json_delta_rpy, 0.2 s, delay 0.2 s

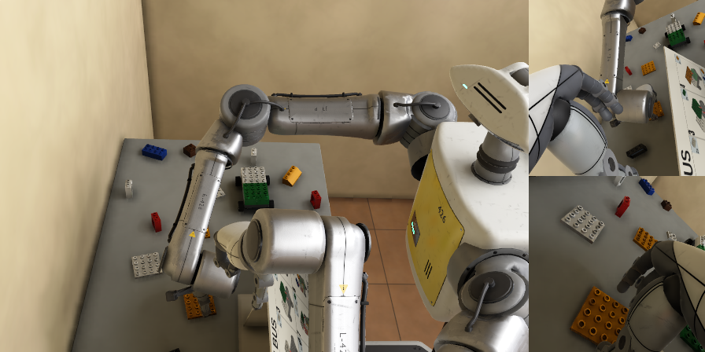R 568 -34 33, 0 0 -100, 23 -97 0, 44, tips 12 10 132, 16 92 133, 7 47 80, -11 43 71. L 479 183 370, 0 0 -100, -45 89 0, 67, tips 12 -9 134, 25 -92 136, 7 -92 135, -11 -43 71. Base. Camera 511 738 1076, -6 -75 -66, -100 3 6

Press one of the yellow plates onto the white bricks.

{"right": {"position": {"x": 0.4, "y": -0.9, "z": -8.9}, "rotation": {"roll": 0.0, "pitch": -0.2, "yaw": -0.2}}, "left": {"grip": 0.64}}
